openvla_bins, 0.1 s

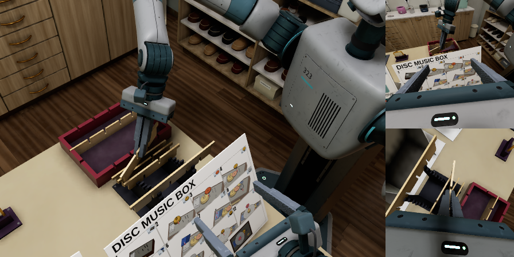R -142 61 910, -21 86 46, -92 -34 21, 4. L 73 149 646, -45 -27 85, 84 -44 30, 128. Camera 906, 7 -64 -77

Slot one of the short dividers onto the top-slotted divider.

116 123 132 129 115 113 0 128 128 128 128 128 128 255
